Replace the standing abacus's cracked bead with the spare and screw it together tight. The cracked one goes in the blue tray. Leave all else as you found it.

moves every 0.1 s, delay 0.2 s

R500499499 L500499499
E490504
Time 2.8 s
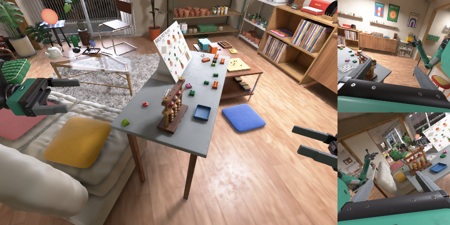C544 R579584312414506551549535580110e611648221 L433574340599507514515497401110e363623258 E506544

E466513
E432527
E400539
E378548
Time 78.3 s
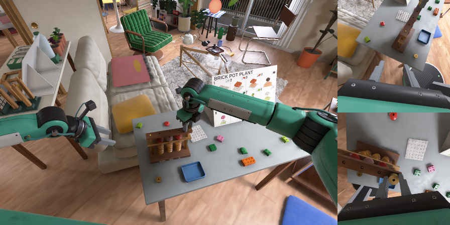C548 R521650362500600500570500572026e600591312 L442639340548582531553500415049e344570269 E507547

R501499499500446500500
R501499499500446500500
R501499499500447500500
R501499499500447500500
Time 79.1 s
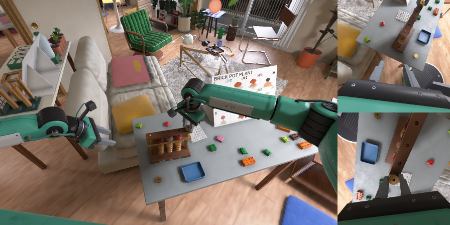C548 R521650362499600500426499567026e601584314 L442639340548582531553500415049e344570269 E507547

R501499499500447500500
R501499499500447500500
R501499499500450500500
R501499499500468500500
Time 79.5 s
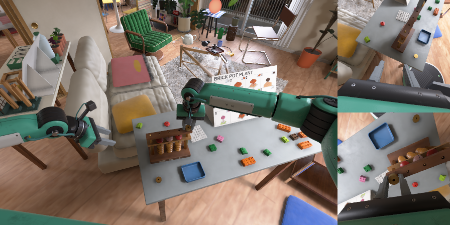C548 R521650362499600500400499493026e601581314 L442639340548582531553500415049e344570269 E507547

hold
hold
hold
R501499499500500500513
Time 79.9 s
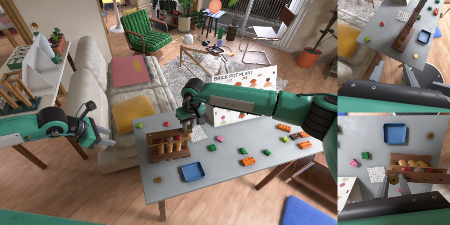C548 R521650362499600500410499457026e600579315 L442639340548582531553500415049e344570269 E507547

hold
hold
hold
R501499499500512500500
R501499499500533500500
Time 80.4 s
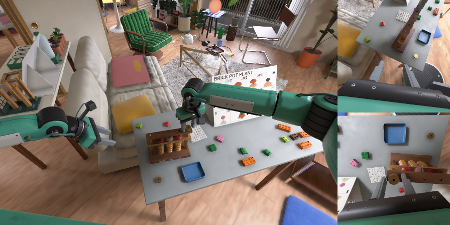C548 R521650362499600500410499457039e600579315 L442639340548582531553500415049e344570269 E507547

R501499499500548500500
R501499498500553500500
R501500498500554500500
R501500499501553500500
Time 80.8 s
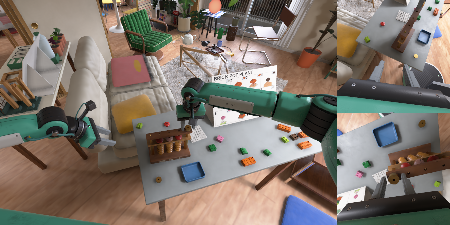C548 R521650362499600500400499498039e600580315 L442639340548582531553500415049e344570269 E507547

R501499499501553500500
R501499499500553500500
R501499499500554500500
R500499499500553500500
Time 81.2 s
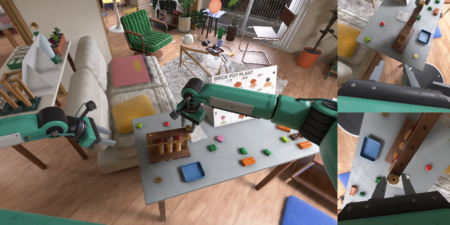C548 R521650362499600500429499570039e601583314 L442639340548582531553500415049e344570269 E507547

R500499498500553500500
R501499499500553500500
R501499499500553500500
R501499499500553500500
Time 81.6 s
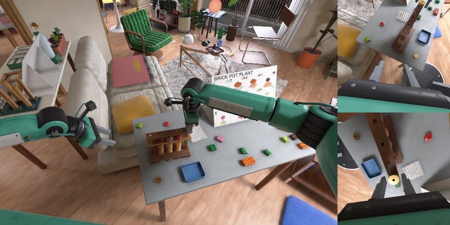C548 R521650362500600500502500600039e600587313 L442639340548582531553500415049e344570269 E507547

R501500499501554500500e498514496
R501499499501554500500
R500500498500553500500
R500499499500553500500
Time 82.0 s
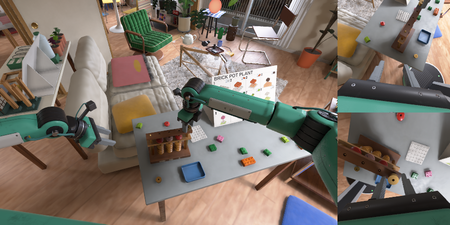C548 R521650362499600500573500568039e600591311 L442639340548582531553500415049e344570269 E507547

R501499499500553500500
R501499499500553500500
R501500498500553500500
R501499498500553500500
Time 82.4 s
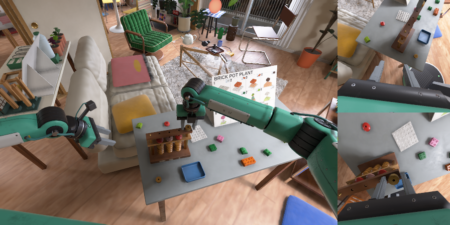C548 R521650362499600500600501494039e599596310 L442639340548582531553500415049e344570269 E507547

R501499499500553499500
R500499499500554499500
R501500499500553500500
R501499499500553500500
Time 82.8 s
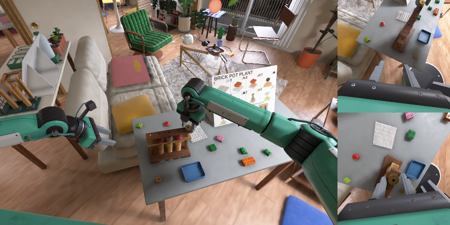C548 R521650362499600500565500424039e597601308 L442639340548582531553500415049e344570269 E507547

R501499498500541500500
R500499499501520500500
hold
R501499499500500500500
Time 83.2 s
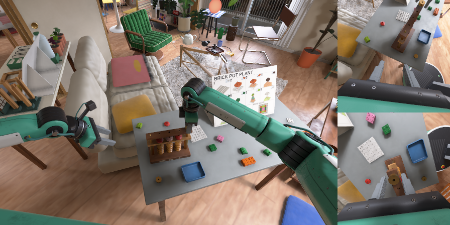C548 R521650362499600500497500400039e595607306 L442639340548582531553500415049e344570269 E507547

R501499499500500500461
hold
hold
hold
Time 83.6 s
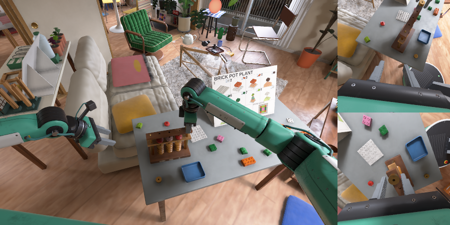C548 R521650362499600500492500400027e595607306 L442639340548582531553500415049e344570269 E507547

R501499499500488500500
R501499499500466500500
R501499499500452500500
R501499499500448500500
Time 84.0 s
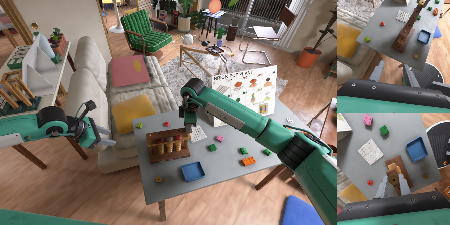C548 R521650362499600500499500400026e595607306 L442639340548582531553500415049e344570269 E507547

R501499499500446500500
R501499499500446500500
R501499499500447500500
R501499499500447500500
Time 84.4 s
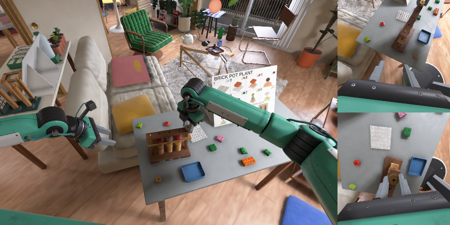C548 R521650362499600500568501427026e597601308 L442639340548582531553500415049e344570269 E507547

R501499499500447500500
R501499499500446500500
R501499499500446500500
R501499499500447500500
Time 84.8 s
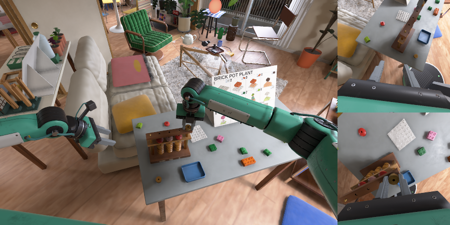C548 R521650362499600500600501499026e599595310 L442639340548582531553500415049e344570269 E507547

R501499499500446500500
R501499499500446500500
R501499499500447500500
R501499499500447500500
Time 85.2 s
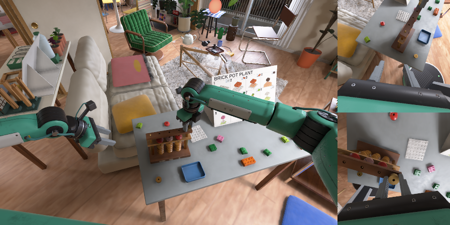C548 R521650362499600500570501572026e600590312 L442639340548582531553500415049e344570269 E507547

R501499499500447500500
R501499499500446500500
R501499499500446500500
R501499499500447500500
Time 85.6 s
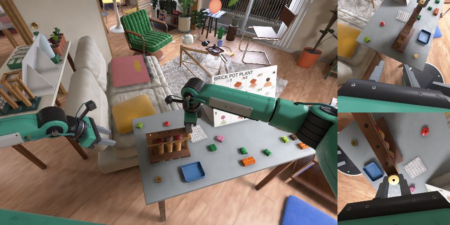C548 R521650362499600500497500600026e600586313 L442639340548582531553500415049e344570269 E507547

R501499499500447500500
R501499499500447500500
R501499499500446500500
R501499499500446500500
